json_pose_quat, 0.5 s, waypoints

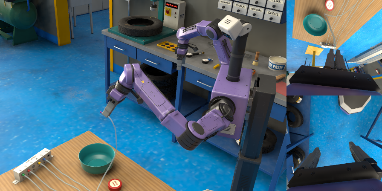R 399 -407 1058, 0 0 -100, 0 100 0, 94. L 516 482 1188, 44 24 -86, -2 97 26, 8. Base. Camera 3 1549 1951, 27 -82 -50, -94 -33 3
{"right": {"position": [0.399, -0.407, 1.058], "rotation": [0.001, 0.000, 1.000, 0.000], "gripper": 0.094}, "left": {"position": [0.516, 0.482, 1.188], "rotation": [0.227, 0.020, 0.965, 0.130], "gripper": 0.008}, "base": [0.000, 0.000, 0.000]}

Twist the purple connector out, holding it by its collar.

{"right": {"position": [0.401, -0.407, 1.057], "rotation": [0.000, 0.000, 1.000, 0.000]}, "left": {"position": [0.517, 0.482, 1.187], "rotation": [0.226, 0.020, 0.965, 0.129], "gripper": 0.000}, "base": [-0.081, 0.001, -0.029]}
